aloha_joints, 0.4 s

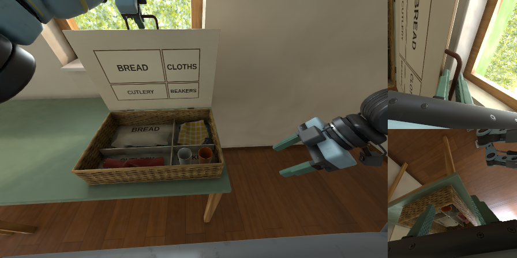R joints 107 83 -72 135 108 -71 -24, 365 -260 215, 12 46 -88, -97 26 1, 72. L joints 137 7 -80 36 70 -76 -60, 765 148 473, 71 1 -71, 71 1 71, 13. Torso joints 422. Base. Head -3 46. Camera 186 -4 531, 70 -4 -72, -5 -100 0
[2.399, 0.124, -1.398, 0.624, 1.229, -1.329, -1.046, 0.12, 1.866, 1.441, -1.262, 2.349, 1.877, -1.247, -0.417, 0.66, 0.422, 0.000, 0.000, 0.000, -0.052, 0.797]

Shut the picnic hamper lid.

[2.398, 0.124, -1.398, 0.624, 1.229, -1.329, -1.046, 0.11, 1.866, 1.441, -1.262, 2.349, 1.877, -1.247, -0.417, 0.66, 0.422, -0.028, 0.000, 0.002, -0.050, 0.795]
